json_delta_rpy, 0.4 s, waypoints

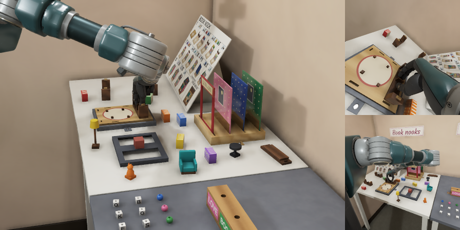R 495 -106 850, 3 9 -100, 40 91 9, 16, tips 15 31 124, 23 62 125, 6 62 126, -10 41 62, -22 39 57. Base. Camera -440 -1279 1462, 62 67 -40, 74 -68 1

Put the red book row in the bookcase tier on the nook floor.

{"arm": {"position": {"x": -1.2, "y": 5.4, "z": 31.0}, "rotation": {"roll": 0.0, "pitch": 0.1, "yaw": -2.0}, "thumb": {"thumb_x": 0.1, "thumb_y": -0.2, "thumb_z": 0.0}, "index": {"index_x": 0.0, "index_y": 0.1, "index_z": 0.0}, "middle": {"middle_x": 0.0, "middle_y": -0.1, "middle_z": -1.0}, "ring": {"ring_x": 0.0, "ring_y": -0.4, "ring_z": 2.5}, "little": {"little_x": 0.5, "little_y": -0.1, "little_z": 3.2}}}
